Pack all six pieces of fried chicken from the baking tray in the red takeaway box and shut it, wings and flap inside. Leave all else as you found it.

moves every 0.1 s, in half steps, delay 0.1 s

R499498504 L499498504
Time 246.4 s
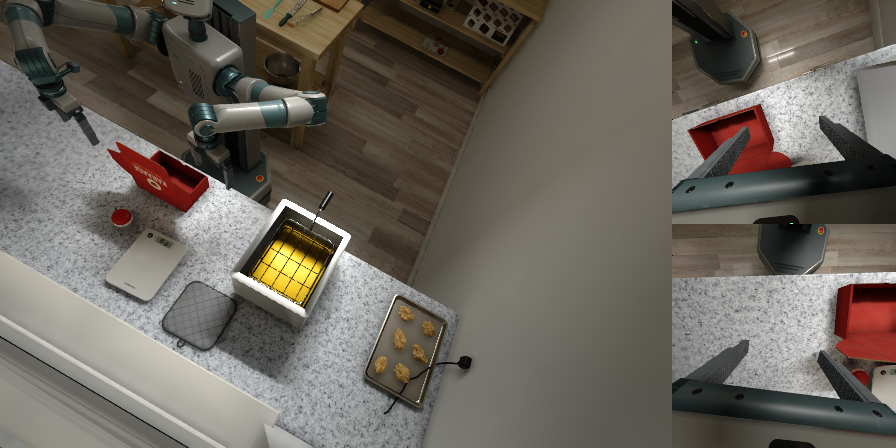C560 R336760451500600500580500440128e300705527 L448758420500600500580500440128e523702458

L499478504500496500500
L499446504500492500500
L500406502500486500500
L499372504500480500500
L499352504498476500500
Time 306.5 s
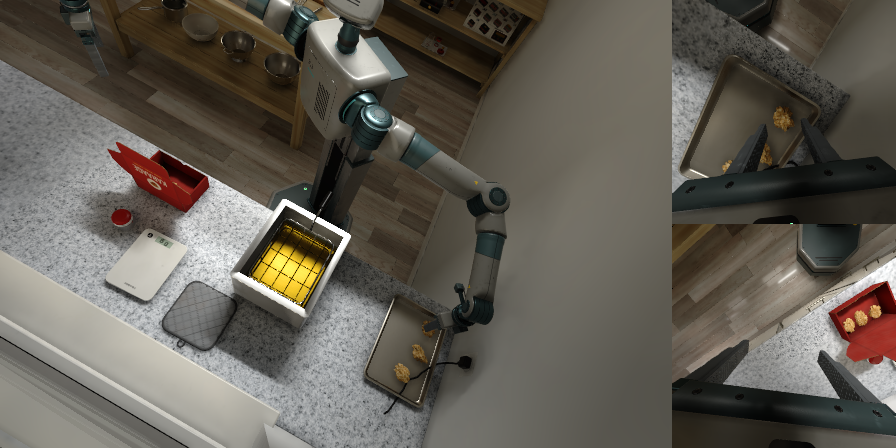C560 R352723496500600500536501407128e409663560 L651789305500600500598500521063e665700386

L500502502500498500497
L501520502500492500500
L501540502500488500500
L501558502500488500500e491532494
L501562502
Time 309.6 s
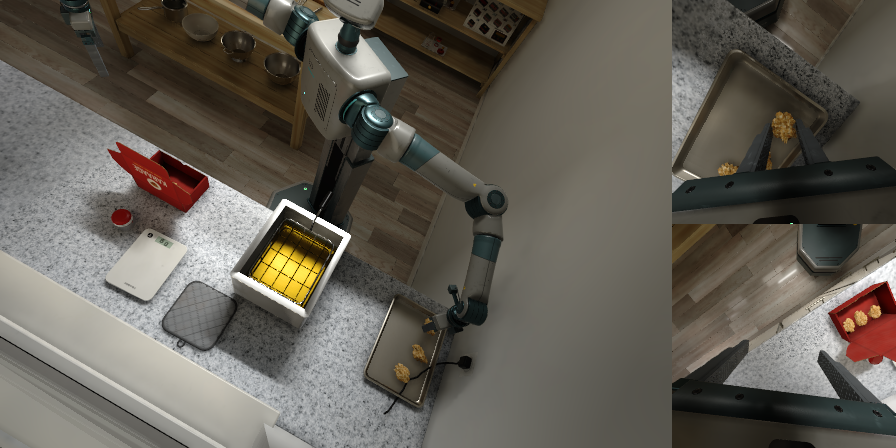C560 R353723496499600500536501407128e409663560 L646789306500600500596500526043e665700387

L380404533500508500500e502462499
L371408537500508500500e495466486
L366414538502510500500e489472477
L366416540502510500500e485478469
L363418541501510502500e477484459
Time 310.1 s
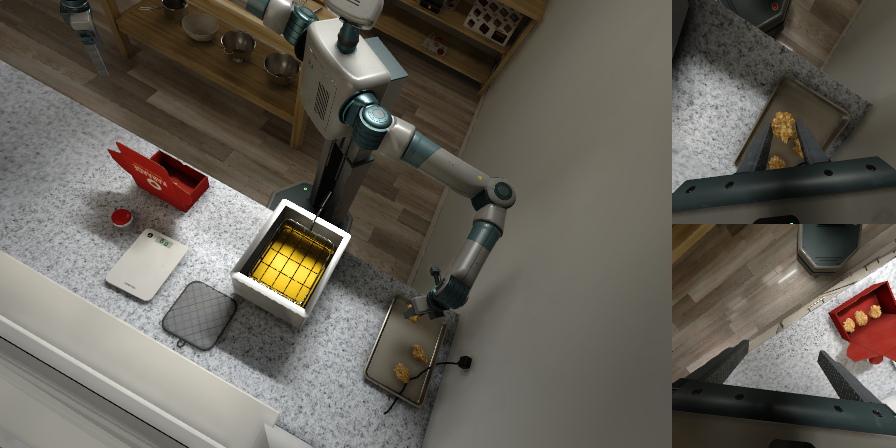C560 R352723496499600500536501407128e409664560 L618769313501600499598500520043e664693384

L363420543501510502500e473486452
L362422545501510502500e463490441
L362428547502510500500e458490431
L360430549502510500500e448494423
L359434553502512500500e437496416
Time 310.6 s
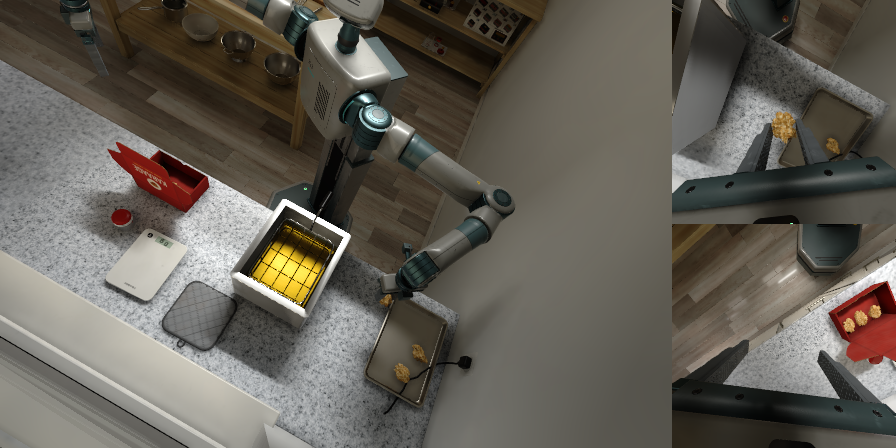C560 R352723497499600500536501407128e409663560 L588753322501600500599500512043e657690372

L360434555501512502500
L361440557501512502500
L360444561500512502500
L359452567500512500500
L360458572502512500500
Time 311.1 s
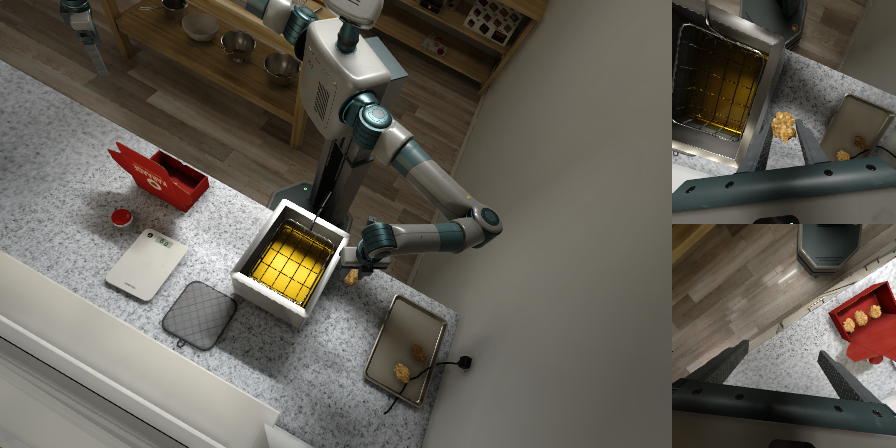C560 R352723497499600500536501407128e409663561 L556740335500600499600500503043e638688352

L359466575502514500500
L362474578501514502500
L363484585501514502500
L364492587501514502500
L365500591502514500500e326494445
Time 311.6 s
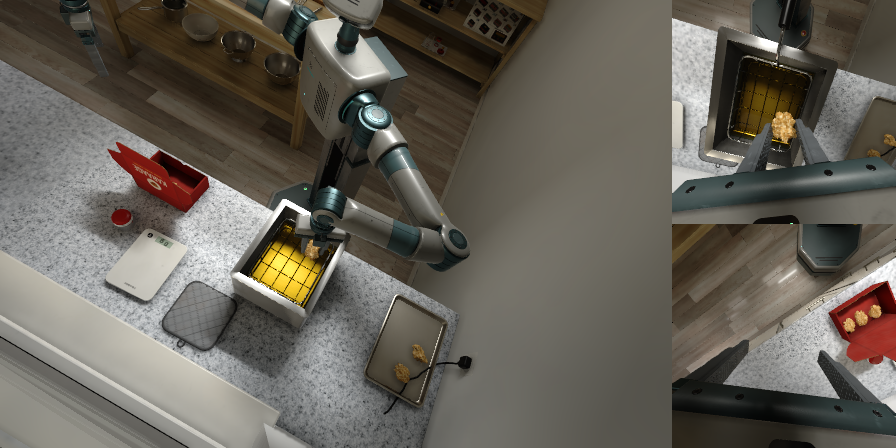C560 R352723496499600500536501407128e409663561 L525735351500600500600500493043e606687334

L367508592500514500500e323490457
L370514595500514500500
L372522595500514502500
L374528596501512502500
L374532596501512502500
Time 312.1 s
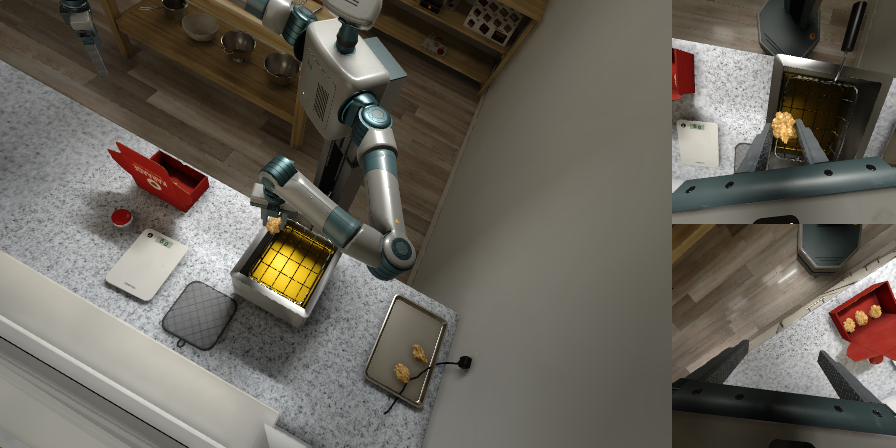C560 R352723497499600500536501407128e409663561 L496739371501600499598499483043e567686328

L374536596501512502500
L375540594501512502500e332520534
L375544592501512502500e340518544
L375546592500512502500
L376546590500512502500
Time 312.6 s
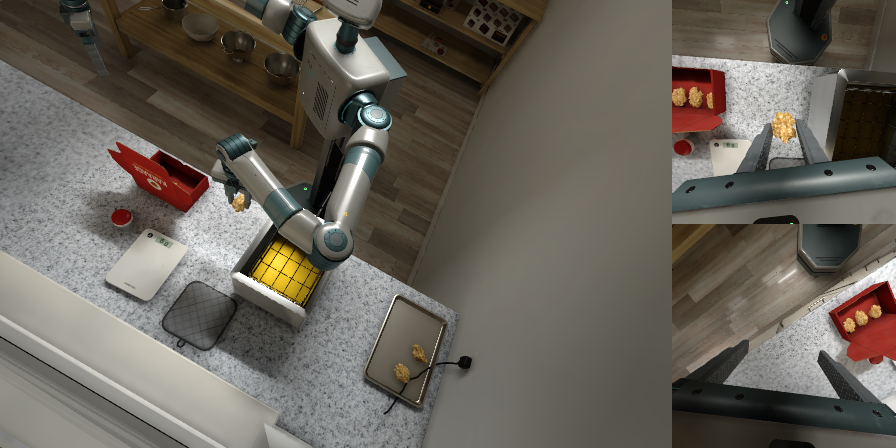C560 R352723497499600500536501407128e409663561 L468748392501600500597499474043e530690335

L378546591500512502500
L378550589501512502500
L377550586501512502500
L377552586501510502500
L377552586499510504500
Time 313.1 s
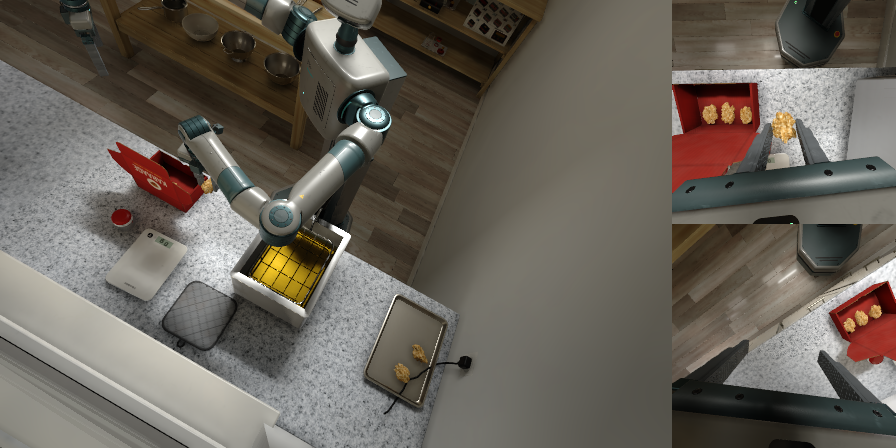C560 R352723497499600500536500407128e409663561 L440759412501600500594499465043e501697353

L377554584499510504500
L378554582499512504500
L376556582500510502500
L379558578501510502500
L391554571499510504500
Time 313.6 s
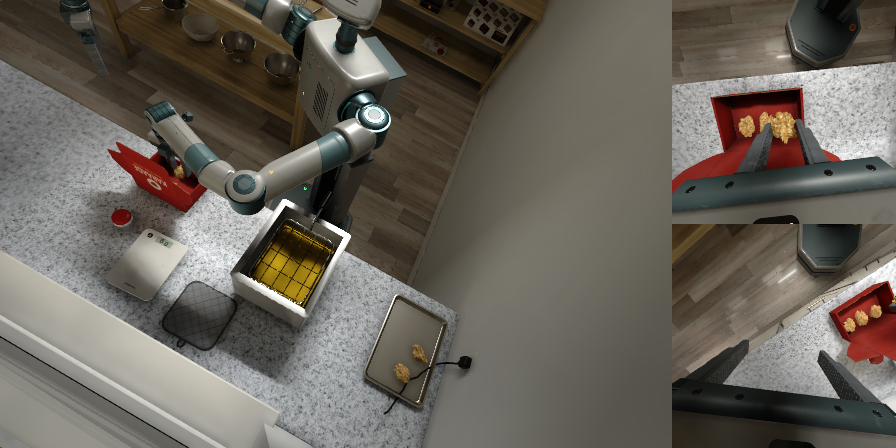C560 R352723497499600500536500407128e409663561 L412772431502600500591499458043e479703379

L408548559499508504500
L441532537
L469520515
hold
hold
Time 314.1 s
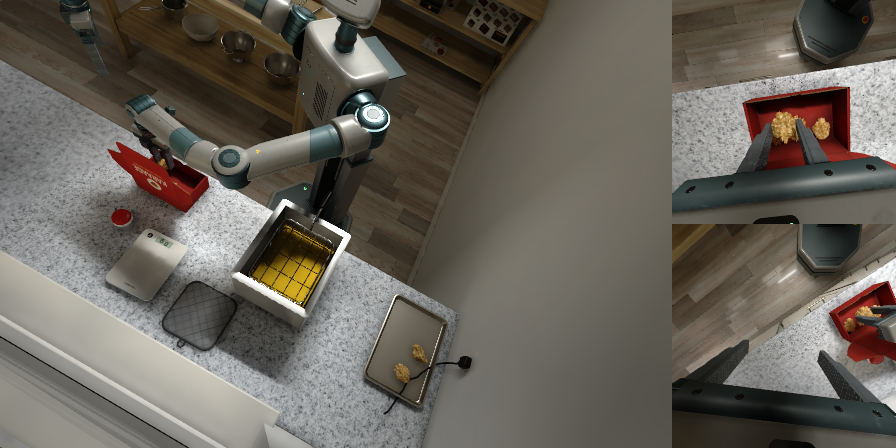C560 R352723497500600500536500407128e409663561 L399779440501600499589499455043e472706395

L503498497501500502500
hold
hold
hold
hold
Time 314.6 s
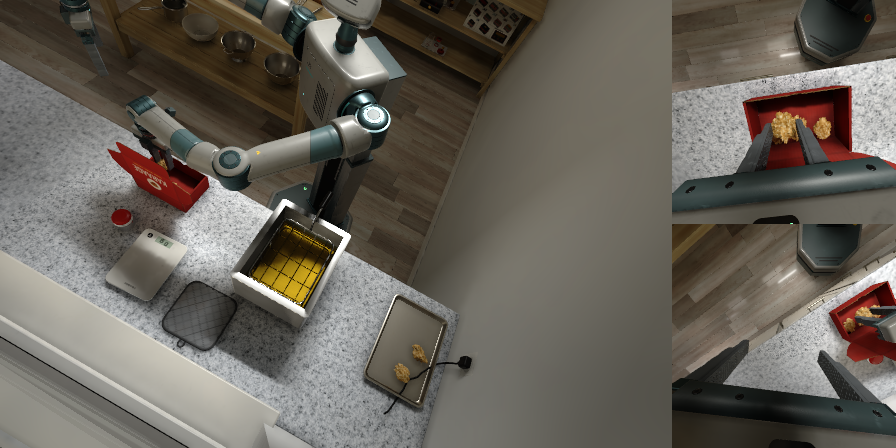C560 R352723497500600500536500407128e409663561 L399779440500600500589500455043e472706394

L504524501
L503554505
L504582507
L505590505
L505584503
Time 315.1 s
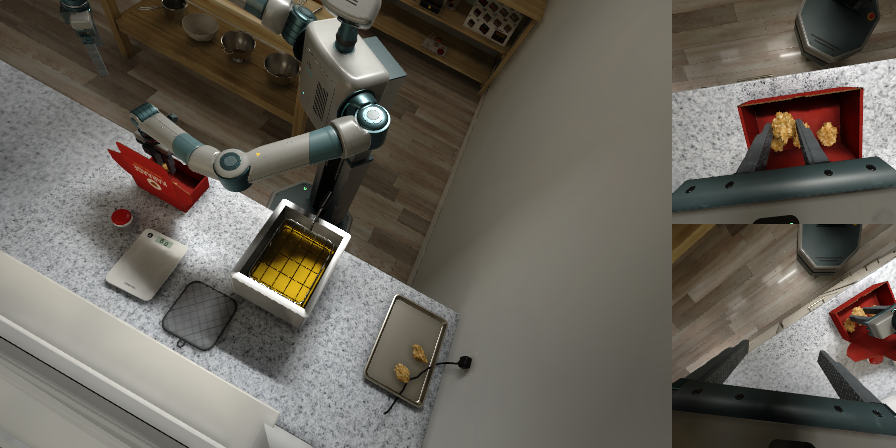C560 R352723497500600500536500407128e409663561 L399791440500600500589500455043e472713396

L507568504
L505544503
L506526501500502500506
L502510500
L502502499500500500500
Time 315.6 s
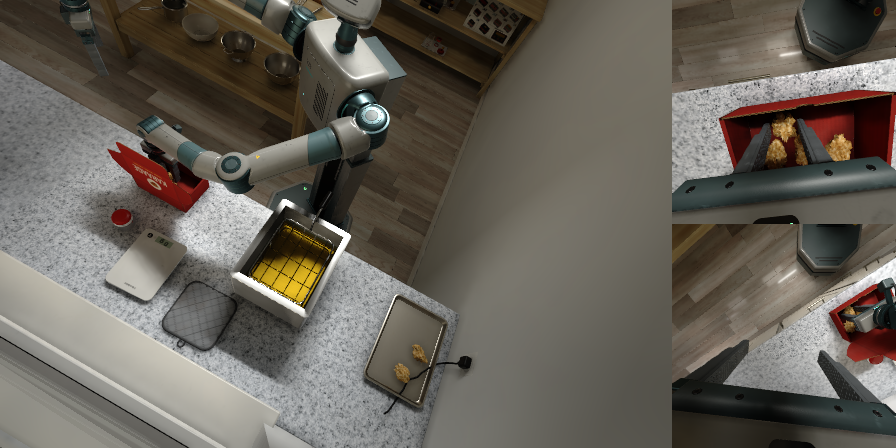C560 R352723497500600500536500407128e409663561 L400802441500600500589500454049e473719399

hold
L504498499
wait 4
L504498501
hold
hold
L502462499
L501426496
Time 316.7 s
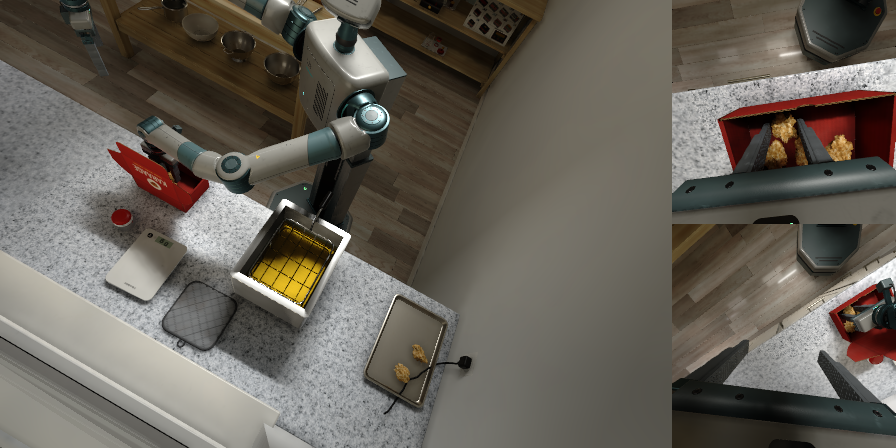C560 R352723497500600500536500407128e409663561 L400801441500600500589500455049e473718399

L500390492
L510380486
L538388466500496500500
L570404446500494500500
L598422422500492500500
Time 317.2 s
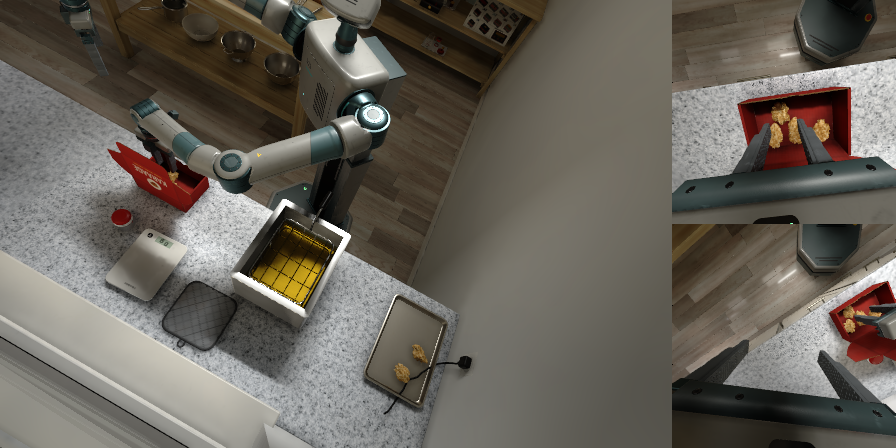C560 R352723497500600500536500407128e409663561 L404778436499600500590500456049e475705387

L615432412500490498500
L623438406500488498500
L628444405500488498500
L628446405500488498500
L628448405500488498500
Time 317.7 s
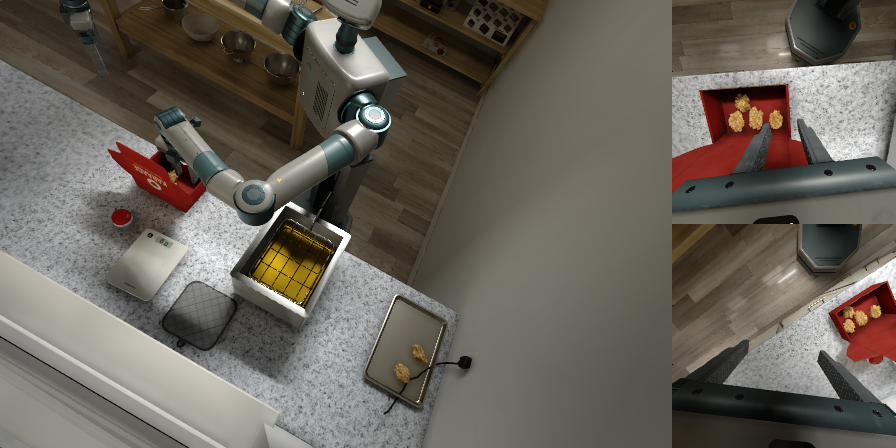C560 R352723497500600500536500407128e409663561 L430764416498600500593501464049e494699359

L630452403501488496500
L631454401501488496503
L631454401500488498500
L631456401500488498500
L632460402500488498500
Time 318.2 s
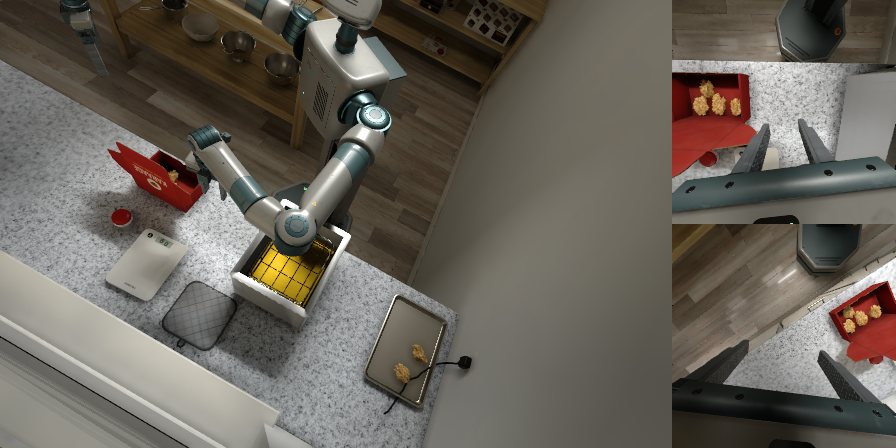C560 R352723497500600500536500407128e409663561 L457754395499600500596501472052e522694339

L632462402500488498500
L632464402499486498500
L631464401499486498503
L632468402501486496500e662484473
L632472402500486498500e671484486
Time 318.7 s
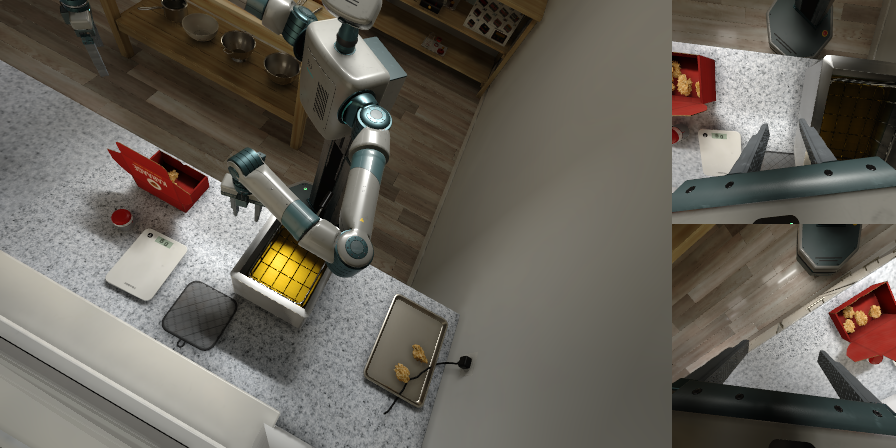C560 R352723497500600500536500407128e409663561 L485746374499600500598501482055e557690329

L632476402500486498500e674486497
L632480402500486498503
L632484402499488498500
L632488402499486498500
L632494404499486498500
